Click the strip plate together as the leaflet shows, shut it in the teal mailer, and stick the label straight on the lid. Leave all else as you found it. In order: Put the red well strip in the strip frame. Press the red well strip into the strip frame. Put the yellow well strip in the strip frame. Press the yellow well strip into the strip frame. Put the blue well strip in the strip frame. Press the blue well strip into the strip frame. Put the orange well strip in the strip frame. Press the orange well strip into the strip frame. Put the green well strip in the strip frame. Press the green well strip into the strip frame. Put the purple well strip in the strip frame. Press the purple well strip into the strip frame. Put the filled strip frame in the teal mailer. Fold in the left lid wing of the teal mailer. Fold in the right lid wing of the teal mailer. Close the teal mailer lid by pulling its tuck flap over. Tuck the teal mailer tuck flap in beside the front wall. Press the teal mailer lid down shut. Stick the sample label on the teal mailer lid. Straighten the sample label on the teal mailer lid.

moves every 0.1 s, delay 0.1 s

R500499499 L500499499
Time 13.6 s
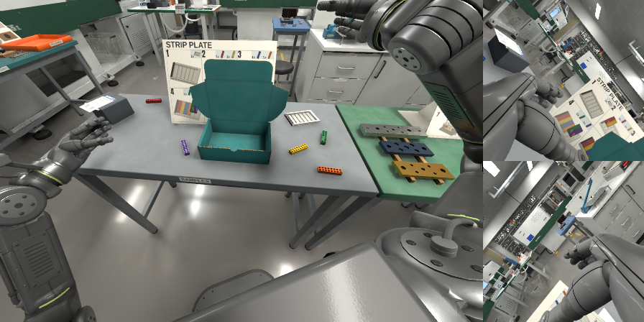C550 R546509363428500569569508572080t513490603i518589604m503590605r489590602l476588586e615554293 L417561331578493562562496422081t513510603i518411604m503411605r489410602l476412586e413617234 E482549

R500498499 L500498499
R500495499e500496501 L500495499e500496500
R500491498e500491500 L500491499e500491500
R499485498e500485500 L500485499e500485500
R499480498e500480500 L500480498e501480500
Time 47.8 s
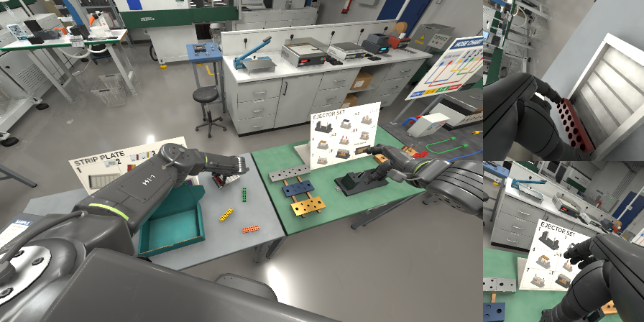C551 R592591325485593533528472592080t513490603i518589604m503590605r489590602l476588586e629555222 L471673368468592478558501419047t513501605i513422605m505462552r491464547l482465543e454583319 E514550

L499503500
L501502500
L501501500
hold
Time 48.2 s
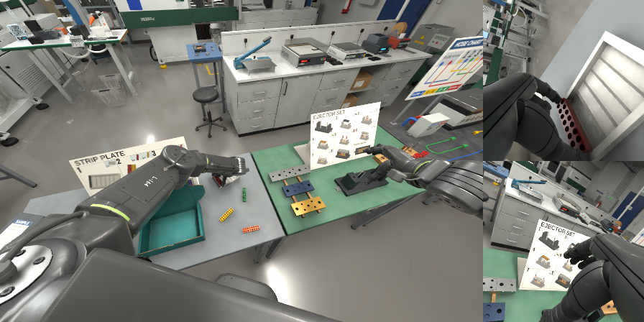C551 R592591325485593533528472592080t513490603i518589604m503590605r489590602l476588586e629555223 L471674368468592478558501419047t512501605i513422605m505462552r491464547l482465543e455585318 E514550

hold
hold
Lt502487501i500512501
Lt501496501i500504501
Lt500501500i500499500
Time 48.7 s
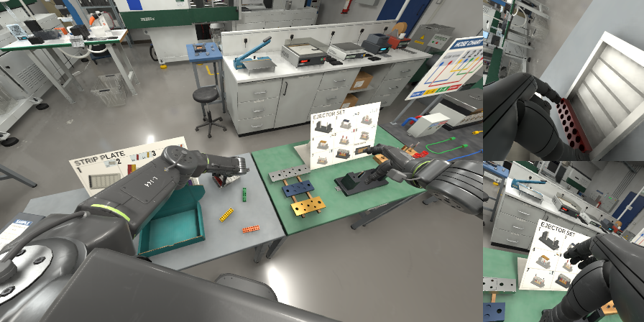C551 R592591325485593533528472592080t513490603i518589604m503590605r489590602l476588586e629555223 L471674368468592478558501419047t511501604i512422605m505462552r491464547l482465543e455585318 E514550

Lt500501500
Lt501502500i501498500
Lt501503500
Lt501506499i500493499m500500502r500500501l500500501
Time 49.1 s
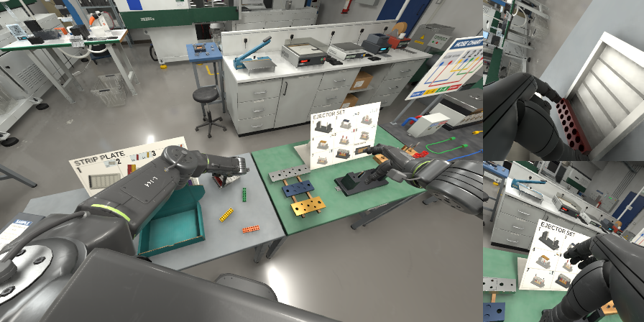C551 R592591325485593533528472592080t513490603i518589604m503590605r489590602l476588586e629555223 L471674368468592478558501419050t511503604i512419605m505462552r491464547l482465543e455585318 E514550

Lt502508498i501490498m500501505r500501504l501502502
Lt502508498i501489497r500501503l500501504
Lt501504499i500496499m500500505r500501505l500501503
Lt500501500i500501500m500500505r500501504
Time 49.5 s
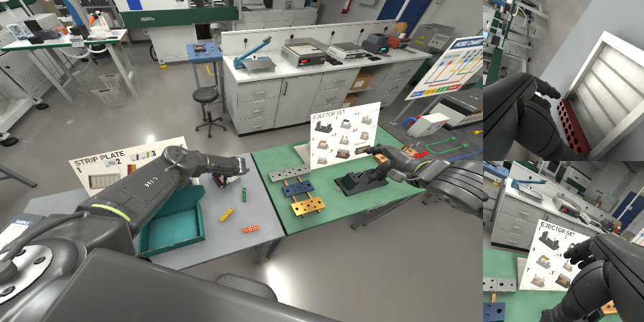C551 R592591325485593533528472592080t513490603i518589604m503590605r489590602l476588586e629555222 L471674368468592478558501419063t513512603i513409603m505463557r491465551l482467546e455585318 E514550

Lt500498501r500501504l500500501
Li500502501m500501503r500500502l501500501
Lr500500502l501500501
Ll501500501
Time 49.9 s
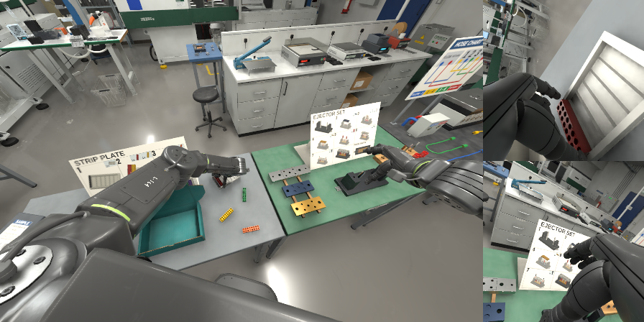C551 R592591325485593533528472592080t513490603i518589604m503590605r489590602l476588586e629555222 L471674368468592478558501419061t513511603i513411604m505463562r491466555l482467547e455585318 E514550

Ll500500501
Ll500500501
Ll500500502
L499499499500500499500
L498495499504500494500
L497491498508500488500e471483509
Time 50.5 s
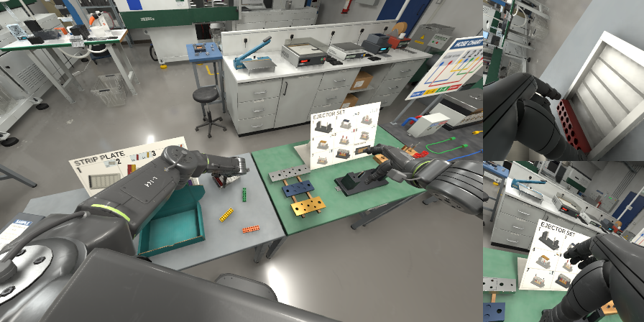C551 R592591325485593533528472592080t513490603i518589604m503590605r489590602l476588586e629555222 L471674368468592478558501419060t513510603i513411604m505464562r491466556l482467550e455585318 E514550

L498488494510500484500
L501486488508499483500
L508487477503498486500
L515489469498498489500
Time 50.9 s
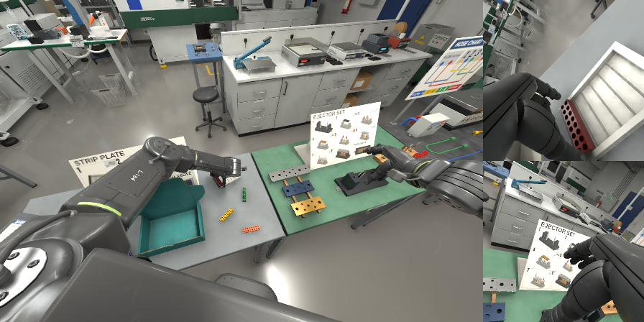C551 R592591325485593533528472592080t513490603i518589604m503590605r489590602l476588586e629555222 L472671366483598487558499419060t513510603i513411604m505464562r491466556l482467550e445579320 E514550

L516496470496499493500
L512504477496499496500
L506512486
L503517492
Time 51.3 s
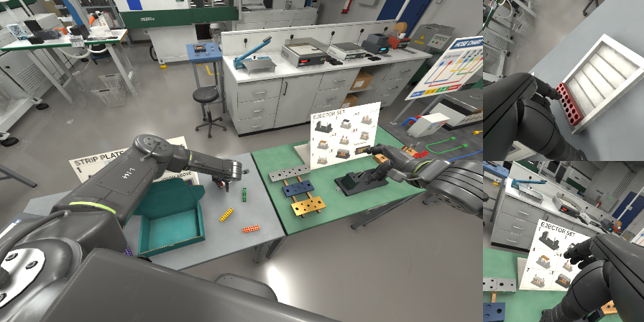C551 R592591325485593533528472592080t513490603i518589604m503590605r489590602l476588586e629555223 L476670358490598484559493419060t513510603i513411604m505464562r491466556l482467550e440577321 E514550

L500517496
L499515498
L498509498
L496500500i503504502e499497501
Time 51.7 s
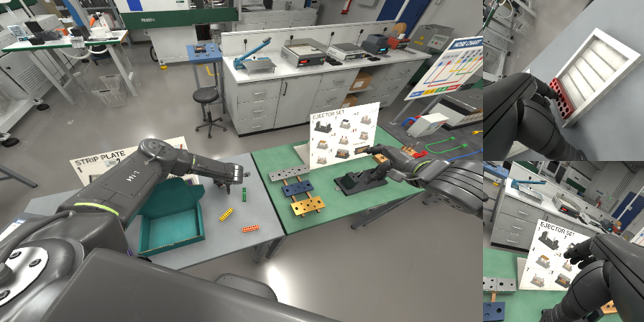C550 R592591326485593534528471592080t513490603i518589604m503590605r489590602l476588586e629556224 L477673358490598485559494419062t513510603i510407602m505464562r491466556l482467550e442580321 E514550

L496487500i504505503e492487504
L496476500i504506503e488481506
L498475499
Li501500500
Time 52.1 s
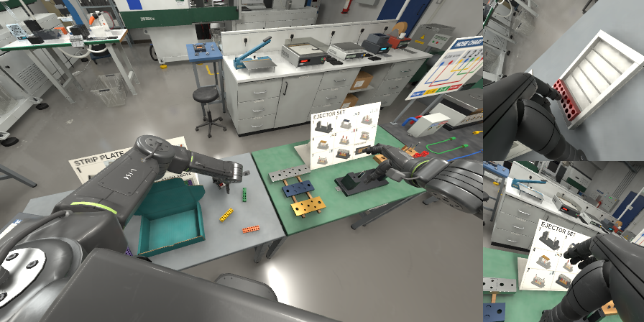C551 R592591325485593533528472592080t513490603i518589604m503590605r489590602l476588586e629556222 L477670357490598484559492420060t513510603i514413605m505464562r491466556l482467550e441578320 E514550

Li499498499
hold
hold
hold
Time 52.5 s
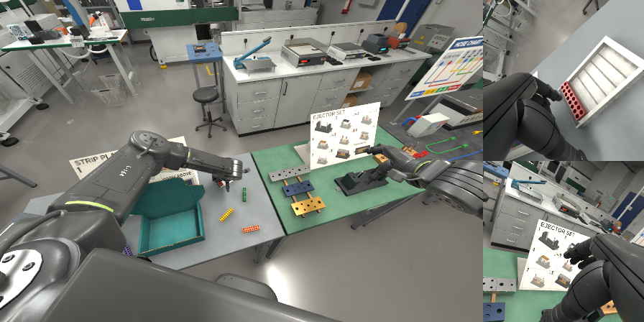C550 R592591325485593533528471592080t513490603i518589604m503590605r489590602l476588586e629555223 L477666357491598483559492420059t513510603i513414605m505464562r491466556l482467550e439575322 E514550

hold
hold
Rm500499500
Ri498500500m500487500r500493501l500499501
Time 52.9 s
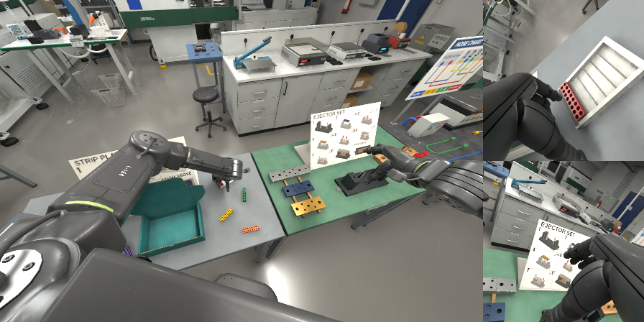C551 R592591325485593533528472592080t513490603i518589604m503590605r489590602l476588586e629555222 L477667357491598483559492420059t513510603i513414605m505464562r491466556l482467550e439575321 E514550

Ri497500500m500460488r500468497l501483506
Ri496500500m501453471r501447476l505456499
Ri497500500m502464460r502454458l506447476
Rm502484469r501476461l504464460
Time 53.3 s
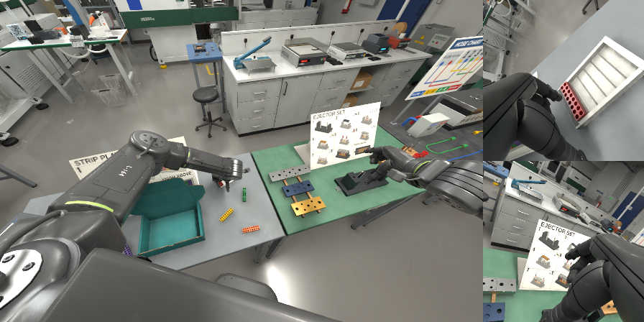C551 R592591325485593533528472592065t513490603i514589604m504545586r491546590l480556590e629555222 L477666357491598483559492420059t513510603i513414605m505464562r491466556l482467550e439575321 E514550

Ri499500500
Rm500499495r500500491
Rr500500496l501500497
Rr500501497l501500498 L499494499
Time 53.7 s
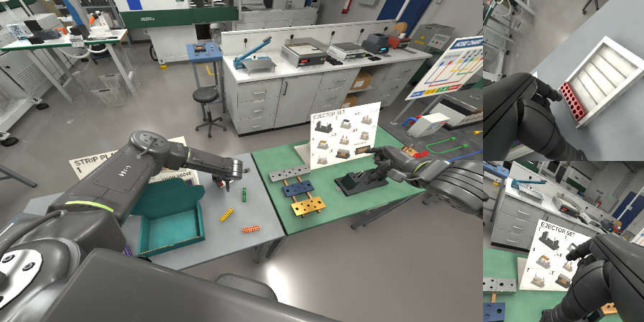C551 R592591325485593533528472592060t513489603i513589604m505536563r491533558l482532552e629555223 L477666357491598483559492420059t513510603i513414605m505464562r491466556l482467550e439575322 E514550

Rr501500498 L499485499e498485504
L497472499502503499500e493472507
L493459499505508498500
L489450498507513496500
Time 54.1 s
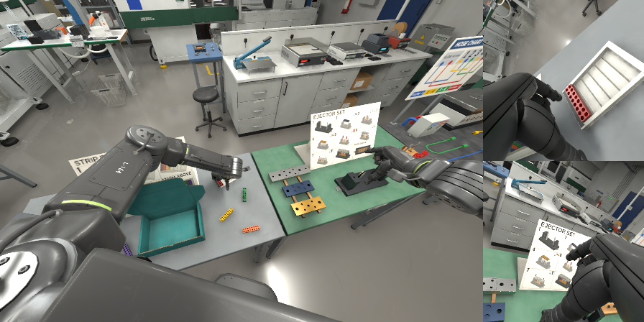C551 R592591325485593533528472592061t513489603i513589604m505537563r492533556l483532551e629555222 L477662357491598484558492419059t513510603i513414605m505464562r491466556l482467550e438572322 E514550

L486444498510517495500
L484442497511520495500e453458492
L484440497512521495500
L484440497512521494500
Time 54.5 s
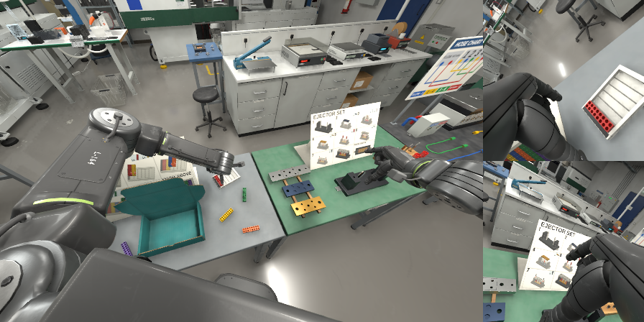C551 R592591325485593533528472592061t513489603i513589604m505537563r492533556l483532551e629555222 L473645357494600496543499409059t513510603i513414605m505464562r491466556l482467550e427559322 E514550

L484440497512521494500
L483439497511521493500
L483439497511521492500
L482438498511521491500
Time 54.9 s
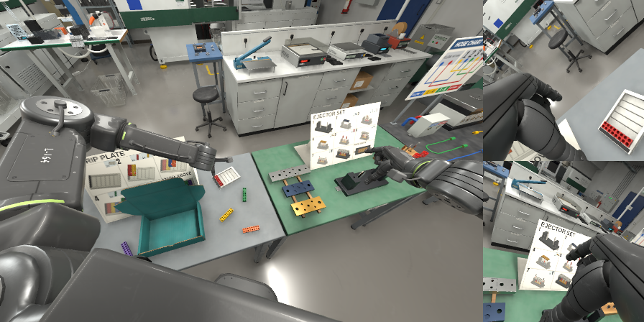C551 R592591325485593533528472592061t513489603i513589604m505537563r492533556l483532551e629555222 L469627357501600509522508403059t513510603i513414605m505464562r491466556l482467550e411549316 E514550

L482438498511521490500
L481437498511522490500
L481436499511522490500
L482440499510520490500
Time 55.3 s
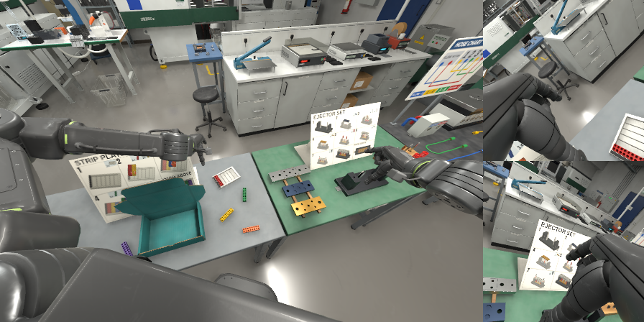C551 R592591325485593533528472592061t513489603i513589604m505537563r492533556l483532551e629555223 L464608357514597518501518402059t513510603i513414605m505464562r491466556l482467550e393545301 E514550

L485447499509517491500
L489460499507513493500
L493475499505508495500
hold
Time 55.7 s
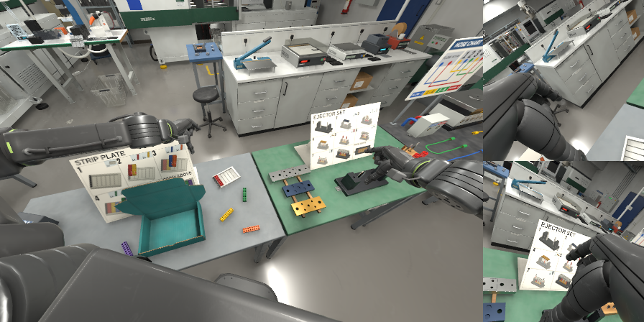C550 R593591326485593533528471592061t513489603i513589604m505537563r492533556l483532551e630555223 L460593357526594523486527405059t513510603i513414605m505464562r491466556l482467550e383546286 E514550

hold
hold
hold
hold
B496498500
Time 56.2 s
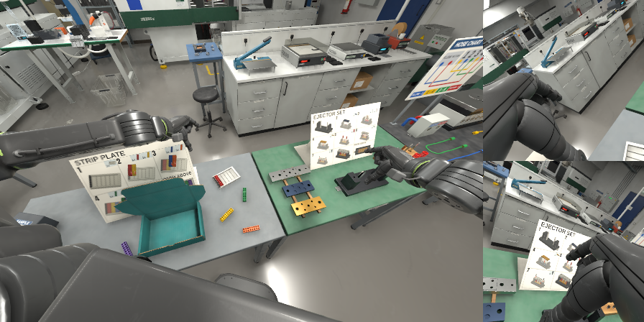C550 R592591326485593533528472592061t513489603i513589604m505537563r492533556l483532551e629555223 L460591357528593523484529405059t513510603i513414605m505464562r491466556l482467550e381547283 E514550

L500499499 B485492500
B472484500
B464479500
B464479500
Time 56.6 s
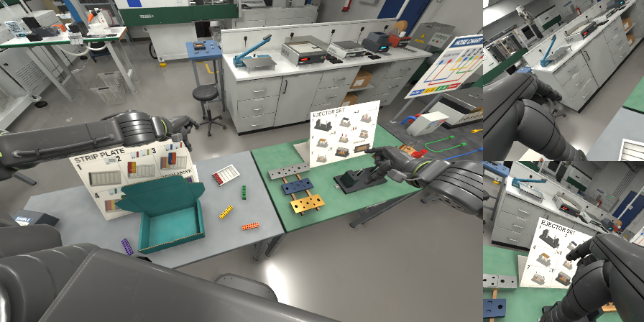C551 R593591324486593533528472592061t513489603i513589604m505537563r492533556l483532551e630555219 L460592356528593523484528405059t513510603i513414605m505464562r491466556l482467550e382547279 E514550

B473484500
B488494501
B501506509
B509518522
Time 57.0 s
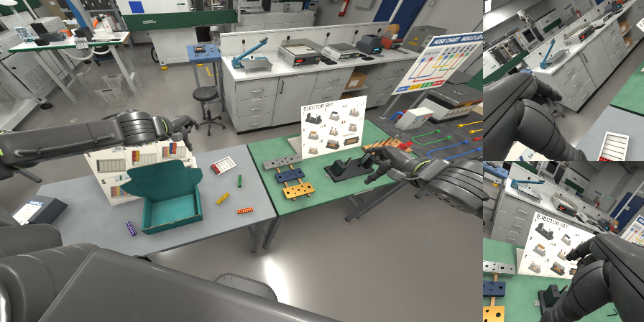C550 R592591327485593534528471591061t513489603i513589604m505537563r492533556l483532550e628556228 L459589359528593525484530406059t513510603i513414605m505464562r491466556l482467550e379547288 E514550

B513530536
B517541549
B519550560
B521557568
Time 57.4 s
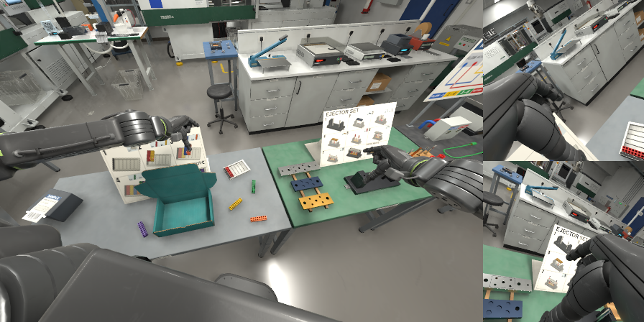C551 R591592326485593533528472592061t513489603i513589604m505537563r492533556l483532550e628556223 L458591357528593523484528405059t513510603i513414605m505464562r491466556l482467550e379547282 E514550

B522561573
B523562575
B523560573
B522557568
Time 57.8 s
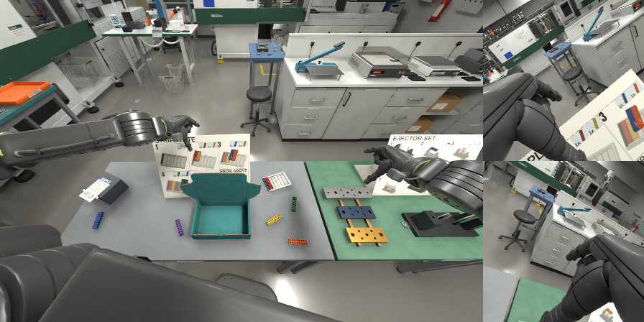C551 R592591326485593533528472592061t513489603i513589604m505537563r492533556l483532550e629556223 L460591357528593523484529405059t513510603i513414605m505464562r491466556l482467550e381547282 E514550

B519550560
B516541550
B512530537
B508519523
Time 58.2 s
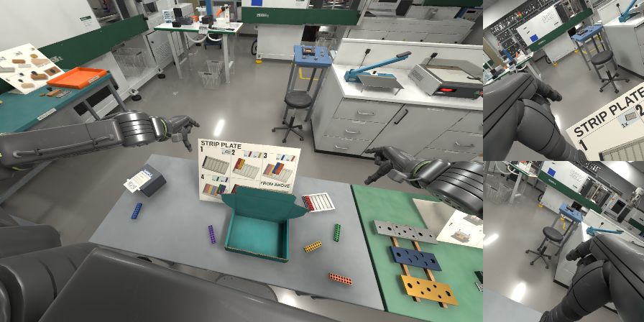C551 R593591325486593533528472592061t513489603i513589604m505537563r492533556l483532550e631555221 L460591356528593523484528405059t513510603i513414605m505464562r491466556l482467550e382547281 E514550

hold
hold
hold
hold
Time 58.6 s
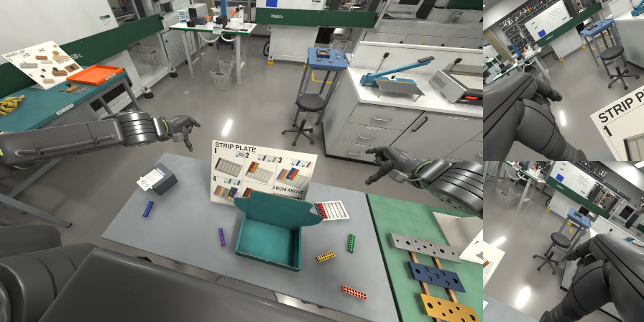C551 R593591325486593533528472592061t513489603i513589604m505537563r492533556l483532550e630555221 L460591357528593523484529406059t513510603i513414605m505464562r491466556l482467550e382547282 E514550

hold
hold
hold
hold
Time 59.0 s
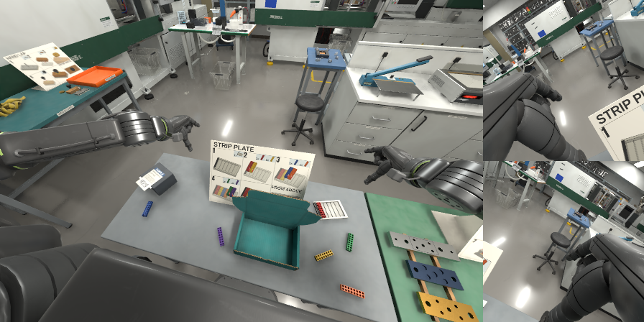C550 R593591326486593533528472592061t513489603i513589604m505537563r492533556l483532550e630556223 L460591357528593523484529405059t513510603i513414605m505464562r491466556l482467550e381547283 E514550

hold
hold
hold
hold
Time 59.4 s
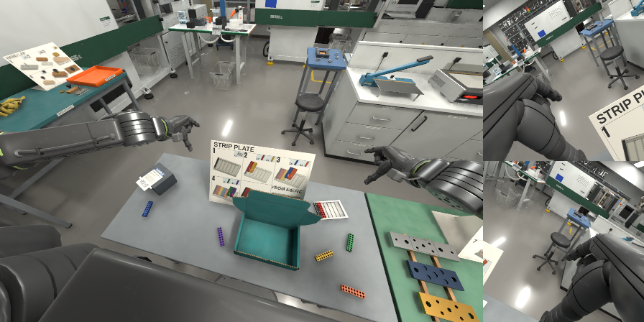C550 R592591326485593533528472592061t513489603i513589604m505537563r492533556l483532550e629555223 L460591357528593524484529406059t513510603i513414605m505464562r491466556l482467550e381547283 E514550

hold
E488500
E461500
E428500
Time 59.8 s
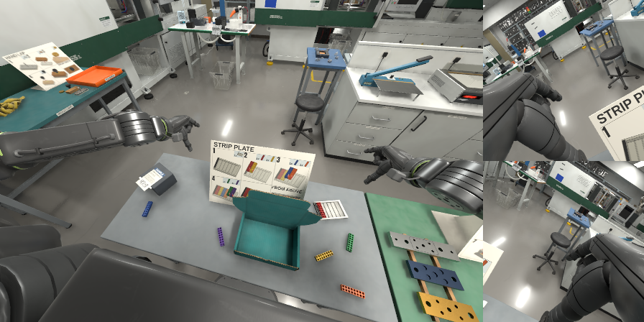C551 R592591326485593533527472592061t513489603i513589604m505537563r492533556l483532550e630555224 L459591357528593524485529405059t513510603i513414605m505464562r491466556l482467550e381547282 E513550

E402500
E394500
E406500
E437500
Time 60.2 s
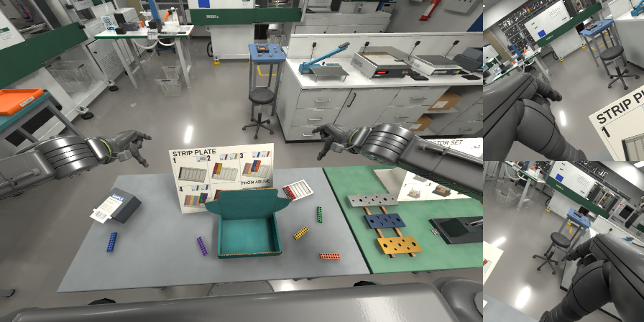C550 R555591351475593526495472596061t513489603i513589604m505537563r492533556l483532550e625555268 L420591336518593532518529406059t513510603i513414605m505464562r491466556l482467550e371547239 E494550

hold
hold
hold
hold
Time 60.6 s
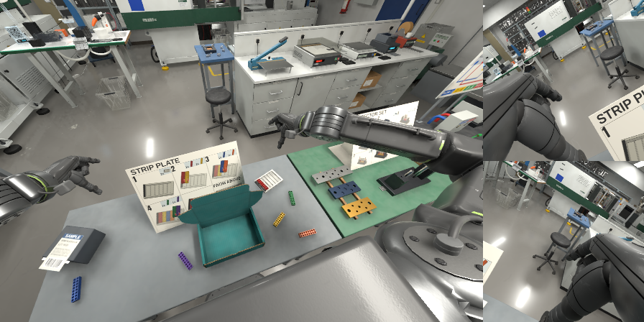C550 R529591360470593520474472592061t513489603i513589604m505537563r492533556l483532550e615555294 L400591316511593535537529412059t513510603i513414605m505464562r491466556l482467550e373547211 E481550

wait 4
Re500507499
Re499514499
Re499516499
Re498518499
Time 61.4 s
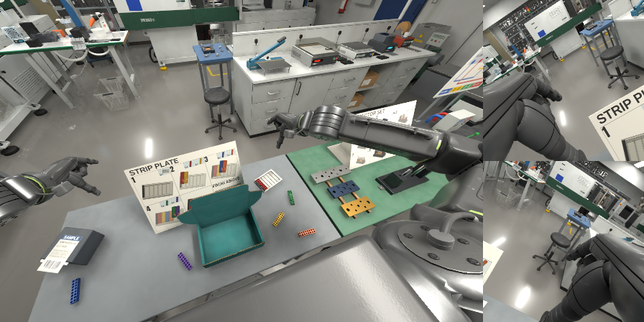C550 R528591361470593520474471592061t513489603i513589604m505537563r492533556l483532550e615557294 L399591316511593535538529412059t513510603i513414605m505464562r491466556l482467550e373547211 E481550

Re498521498
Re496527498
Re494533497
Re491540497
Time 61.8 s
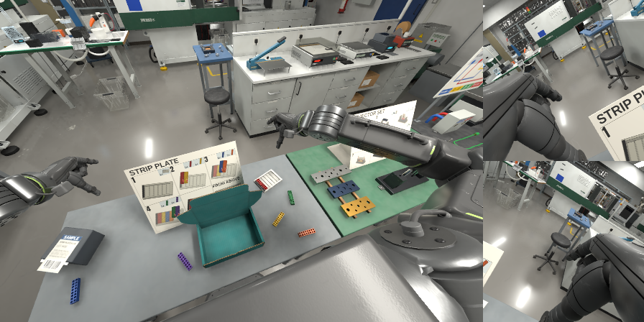C550 R528591361470593520474472592061t513489603i513589604m505537563r492533556l483532550e614563293 L399591316511593535538529412059t513510603i513414605m505464562r491466556l482467550e373547211 E481550

Re486548496
R502502498500501500500e483553494
R504511491499505500500e487545489
R507523482497510500500e493534483
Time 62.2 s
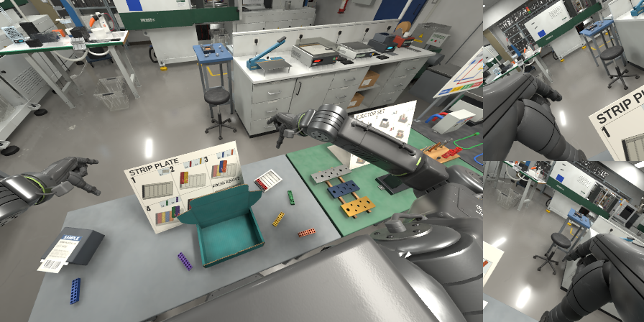C550 R528591361470593520474472592061t513489603i513589604m505537563r492533556l483532550e611576292 L399591316511593535538529412059t513510603i513414605m505464562r491466556l482467550e373547211 E481550

R511537471495516500500e499528475
R513548463494521500500e501528468
R515558463493524501500
R515564465493525501500
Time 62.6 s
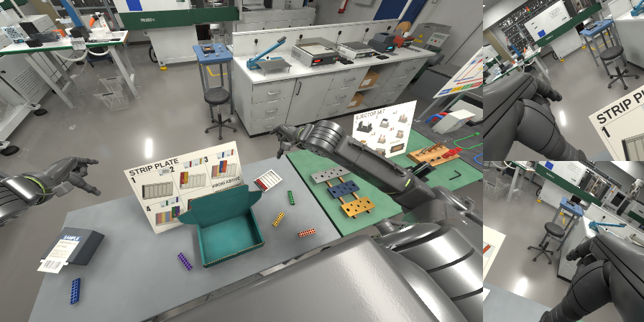C550 R531600354472594520486475596061t513489603i513589604m505537563r492533556l483532550e610586285 L399591316511593535538529412059t513510603i513414605m505464562r491466556l482467550e373547210 E481550

R515568466493525501500
R514569463493525502500
R514566457493526502500e486534449
R514564452493526503500
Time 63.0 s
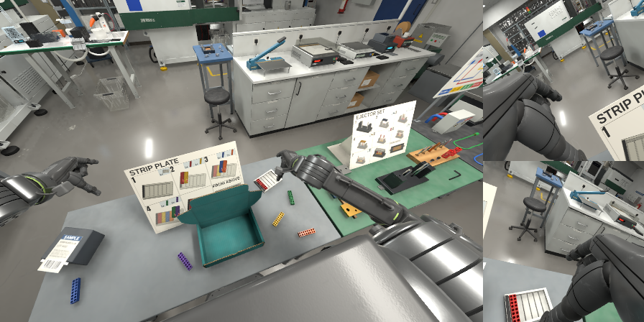C550 R535620344476595520512483598061t513489603i513589604m505537563r492533556l483532550e607597273 L399591316511593535538529412059t513510603i513414605m505464562r491466556l482467550e373547211 E481550

R514560450493526503500
R514559450493525504500
R514560453493525504500
R513561457494525504500e468520438
